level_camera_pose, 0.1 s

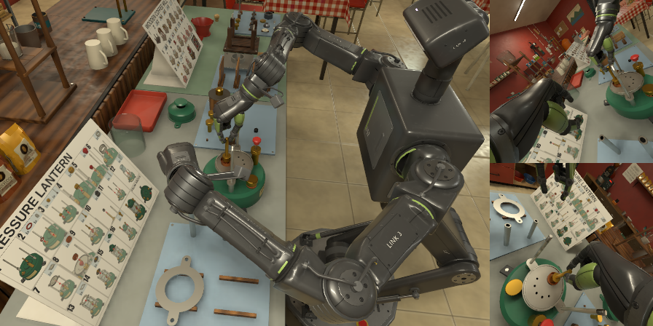R -19 613 708, -5 100 -2, -94 -6 -34, 0, tips 15 37 124, 17 57 126, 6 45 63, -10 43 56, -22 42 51. L -107 564 526, -11 92 37, 28 39 -88, 24, tips 15 -20 124, 15 -74 125, 7 -44 74, -10 -40 66, -21 -39 60. Base. Camera 808, 4 71 71, 100 -5 0
R495653427495600498406494466000t500500500i500500500m500500500r500500500l500500500 L473641381489592537528539412024t500500500i500500500m500500500r500500500l500500500 B500500500

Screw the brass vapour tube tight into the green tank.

R495653427495600498406494466002t499496500i500504500m500500503r500499501l500499502 L473641381489592537528538412023i500499500l501500500
